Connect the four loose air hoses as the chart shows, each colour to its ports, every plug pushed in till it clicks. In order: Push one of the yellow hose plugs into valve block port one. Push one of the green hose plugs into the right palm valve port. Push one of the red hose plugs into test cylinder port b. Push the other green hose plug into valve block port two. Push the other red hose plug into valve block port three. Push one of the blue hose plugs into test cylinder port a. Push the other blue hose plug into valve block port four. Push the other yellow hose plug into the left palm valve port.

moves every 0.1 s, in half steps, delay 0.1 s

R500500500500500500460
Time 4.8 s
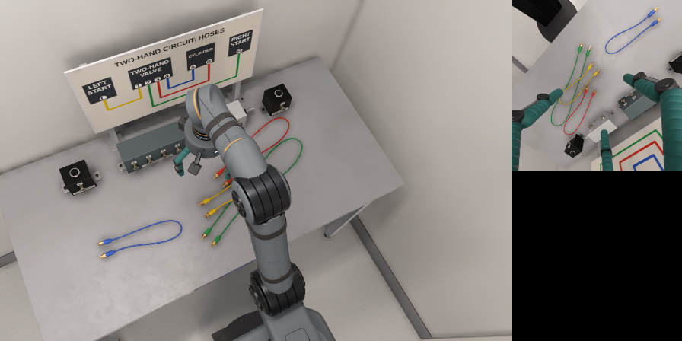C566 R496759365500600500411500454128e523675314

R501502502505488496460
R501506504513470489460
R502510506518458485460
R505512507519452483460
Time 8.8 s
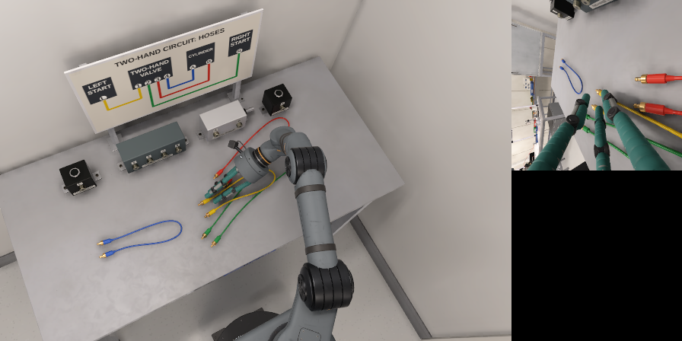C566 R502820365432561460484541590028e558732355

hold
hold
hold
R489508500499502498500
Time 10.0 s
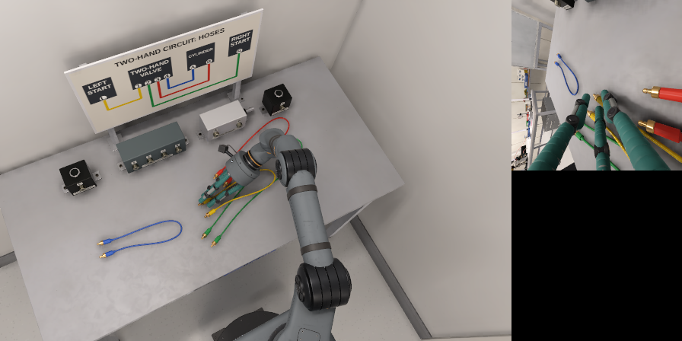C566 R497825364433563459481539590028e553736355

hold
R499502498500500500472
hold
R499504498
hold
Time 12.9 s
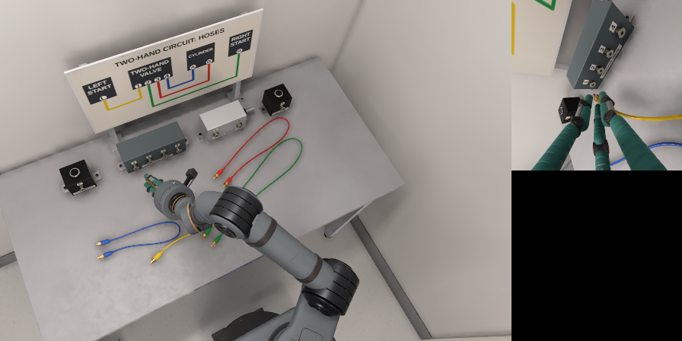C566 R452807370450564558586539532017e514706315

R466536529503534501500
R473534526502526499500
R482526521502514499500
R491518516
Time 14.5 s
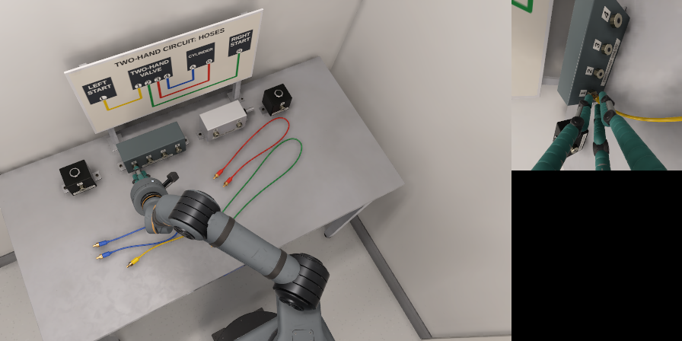C566 R442816379465564568592538511017e492717316

R490494527
R488492532506500504500
R486492532e494508513
Re491504510
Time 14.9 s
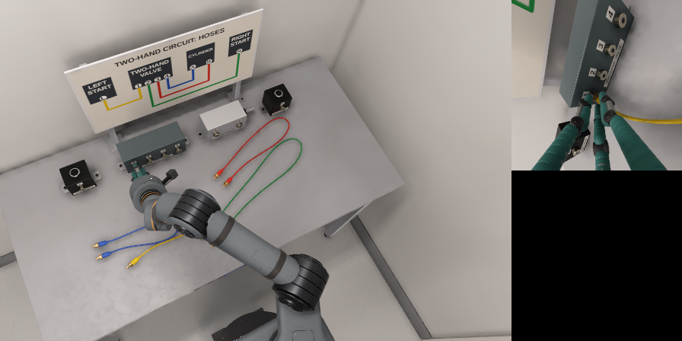C566 R441816381465564568592539511017e492718317

R493496517
R498498507503502501500
R500500500
R504502492500500500500
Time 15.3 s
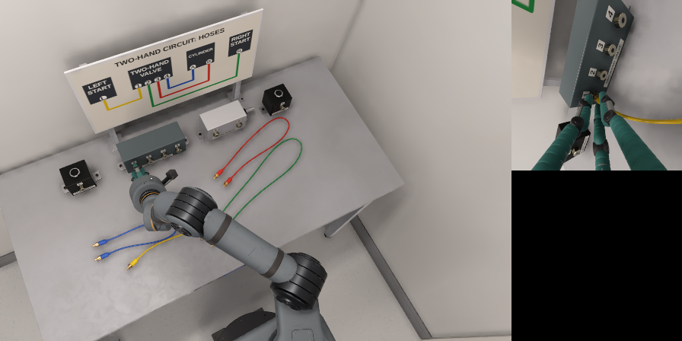C566 R441816381465564569592539511017e491717318

hold
hold
hold
hold
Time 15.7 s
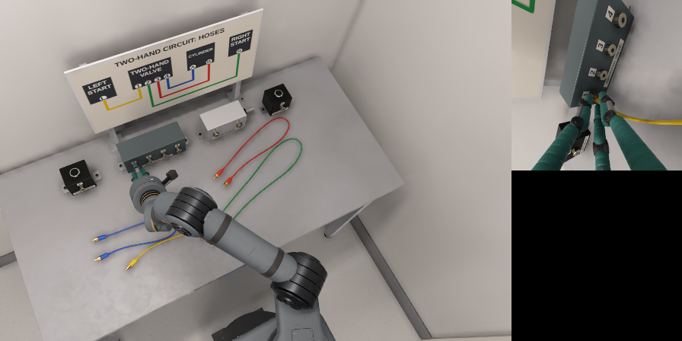C566 R441816381465563569591539511017e491717317

R504500492497500499511
hold
hold
hold
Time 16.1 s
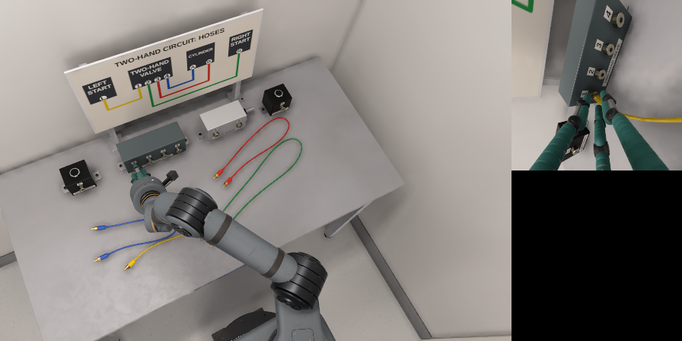C566 R441816380465564568592539511027e491717317

hold
hold
R500500500
hold
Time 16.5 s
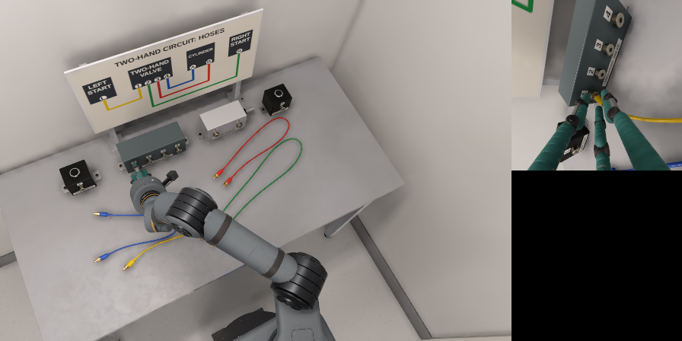C566 R441816380465564568592539511028e491716317

hold
hold
hold
hold
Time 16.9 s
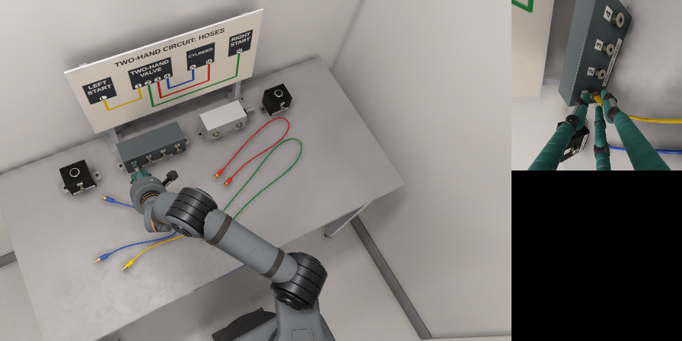C566 R441816380465564568592539511028e491716317

hold
hold
hold
hold
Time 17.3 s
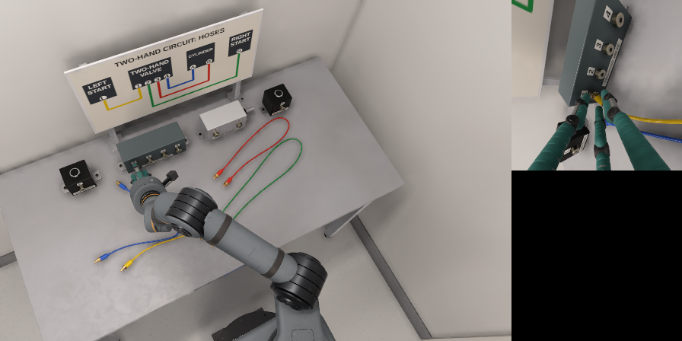C566 R441816380465564568592539511028e491716317

hold
hold
hold
R511480488500494500496
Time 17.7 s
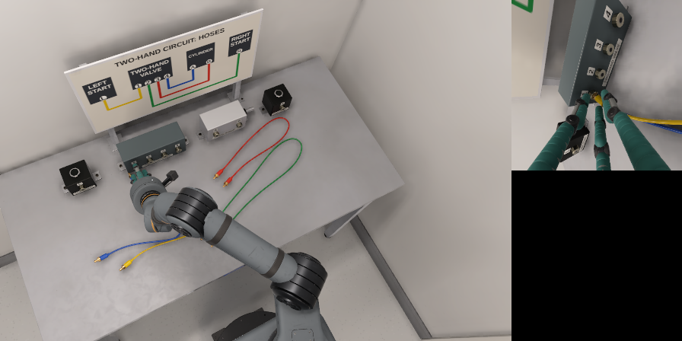C566 R441816380465564568592539511028e491716317

R520460474500486500500
R532456470500474500500
R536462470500466500500
R541472471500462500500
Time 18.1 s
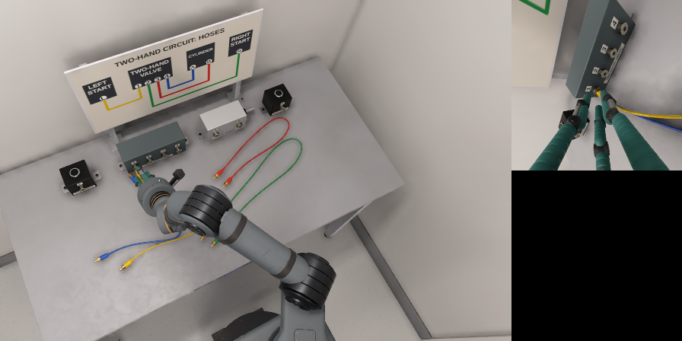C566 R446808375456564563589538524024e498709316

R541480471498460501500
R541486471498460501500
R541488473498460501500
R542492475498460501500
